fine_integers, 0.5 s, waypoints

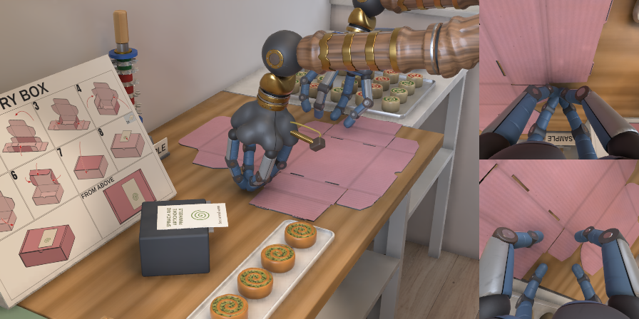R 738 -234 35, 16 39 -91, 99 -6 15, 90, tips 0 -55 179, 54 0 179, 0 54 179, -50 0 177. L 743 141 18, 25 0 -97, -69 71 -17, 0, tips 0 7 177, 10 -2 178, 0 -11 178, -11 -2 179. Base. Camera 158 1192 647, 45 -78 -43, -87 -50 -1
73798,-23367,3507,-20920,-20219,-5906,8983,0,-5494,17909,5449,2,17895,5,5449,17896,-5036,28,17730,74256,14107,1838,-11165,26860,-1398,0,0,686,17723,1041,-160,17759,-3,-1051,17847,-1079,-178,17869,0,0,0

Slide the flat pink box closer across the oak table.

73015,-23185,3630,-20846,-20142,-5954,9015,0,-5519,17915,5476,2,17932,5,5475,17933,-6029,-59,18077,73656,14117,1665,-11183,26863,-1382,0,0,-1595,16285,-2212,-53,15476,-5,2364,15440,2434,-75,15364,20,2,4
